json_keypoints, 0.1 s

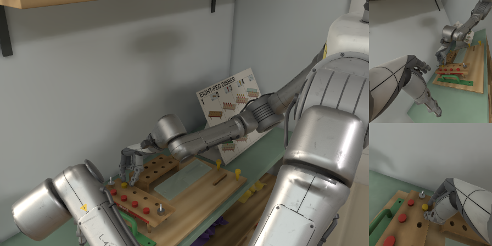R 655 11 87, 8 32 -95, 97 -23 0, 11, tips 15 31 134, 17 68 135, 7 48 68, -11 47 60. L 533 312 219, 12 -34 -93, -55 76 -34, 104, tips 9 10 133, 25 -112 135, 7 -113 135, -11 -113 131. Camera 44 778 759, 42 -79 -44, -88 -48 2
{"right": {"points": [645.6, -26.8, 200.5, 639.7, 14.7, 87.0, 669.6, 7.7, 87.0], "thumb": [15.3, 31.1, 134.1], "index": [16.8, 67.7, 135.5], "middle": [7.1, 48.3, 67.9], "ring": [-11.5, 46.6, 60.4]}, "left": {"points": [519.0, 352.6, 330.9, 499.0, 358.9, 197.5, 567.3, 265.0, 240.2], "thumb": [8.8, 9.9, 133.1], "index": [24.9, -112.5, 134.8], "middle": [6.5, -112.6, 135.3], "ring": [-11.4, -113.2, 131.3]}}

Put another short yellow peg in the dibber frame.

{"right": {"points": [619.8, -63.8, 204.4, 613.2, -21.4, 90.9, 648.0, -31.5, 90.8], "thumb": [14.6, 27.3, 134.2], "index": [15.7, 72.5, 135.6], "middle": [7.1, 46.7, 73.6], "ring": [-11.5, 45.6, 66.3]}, "left": {"points": [518.7, 351.9, 331.3, 498.8, 358.5, 197.9, 567.0, 264.5, 240.5]}}
